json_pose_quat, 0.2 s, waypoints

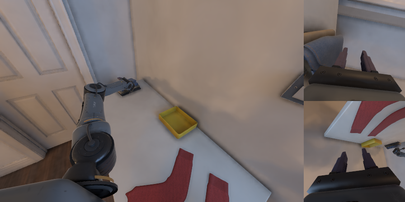R 476 -4 172, 24 78 -57, -95 30 0, 46. L 21 1039 142, -49 86 -11, -6 10 99, 42. Base. Head 80 38. Camera 175 85 599, 14 78 -62, 98 -17 0
{"right": {"position": [0.476, -0.004, 0.172], "rotation": [0.372, -0.525, 0.715, 0.274], "gripper": 0.046}, "left": {"position": [0.021, 1.039, 0.142], "rotation": [0.170, 0.192, -0.721, -0.643], "gripper": 0.042}, "base": [0.000, 0.000, 0.000], "head": [1.396, 0.663]}

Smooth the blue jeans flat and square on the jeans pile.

{"left": {"position": [0.019, 1.038, 0.143]}}
